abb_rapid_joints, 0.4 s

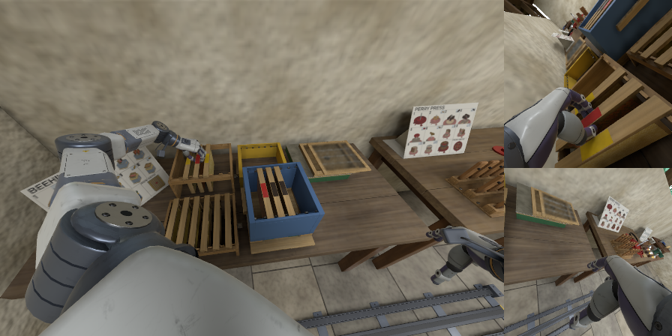R joints 27 43 -20 131 36 -100 41, 480 -240 304, 0 0 -100, 100 0 0, 96, tips 15 -12 123, 24 106 124, 7 107 125, -10 40 66, -22 39 60. L joints 40 78 -64 51 147 -58 -106, 467 640 156, 18 3 -98, -67 74 -10, 19, tips 15 -30 124, 24 -64 125, 6 -64 125, -9 -40 63, -21 -39 57. Torso joints 791. Base. Head 36 46. Camera 115 47 744, 57 40 -72, 58 -81 0
T_ROB_R: MoveAbsJ [27.2,43.1,-19.9,131.4,35.8,-100.4,40.7], vmax, fine, tool0;
T_ROB_R: g_MoveTo 96.0;
T_ROB_R: Set_thumb [15.1,-12.0,122.8];
T_ROB_R: Set_index [24.1,105.7,124.3];
T_ROB_R: Set_middle [6.7,106.6,125.2];
T_ROB_R: Set_ring [-10.2,40.1,65.6];
T_ROB_R: Set_little [-21.7,38.7,59.8];
T_ROB_L: MoveAbsJ [39.5,78.0,-63.9,51.0,146.7,-58.4,-105.6], vmax, fine, tool0;
T_ROB_L: g_MoveTo 18.8;
T_ROB_L: Set_thumb [15.1,-30.3,124.0];
T_ROB_L: Set_index [23.7,-64.0,124.9];
T_ROB_L: Set_middle [6.4,-64.2,124.5];
T_ROB_L: Set_ring [-9.5,-39.9,63.3];
T_ROB_L: Set_little [-21.0,-39.0,57.3];
Set_torso [790.7];
Set_base [0.0,0.0,0.0];
Set_head [35.5,45.9];

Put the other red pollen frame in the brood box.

T_ROB_R: MoveAbsJ [26.9,43.4,-19.6,131.6,36.0,-100.3,40.7], vmax, fine, tool0;
T_ROB_R: Set_thumb [15.2,-11.4,123.1];
T_ROB_R: Set_index [24.1,106.0,124.2];
T_ROB_R: Set_middle [6.6,106.8,125.1];
T_ROB_R: Set_ring [-10.2,40.2,65.8];
T_ROB_R: Set_little [-21.4,38.7,59.8];
T_ROB_L: MoveAbsJ [40.9,80.9,-63.2,55.0,144.8,-58.6,-102.1], vmax, fine, tool0;
T_ROB_L: g_MoveTo 3.8;
T_ROB_L: Set_thumb [17.9,-52.9,115.2];
T_ROB_L: Set_index [21.6,-53.0,121.3];
T_ROB_L: Set_middle [6.0,-53.7,120.1];
T_ROB_L: Set_ring [-9.4,-39.8,58.6];
T_ROB_L: Set_little [-20.0,-40.0,54.3];
Set_head [35.4,45.9];
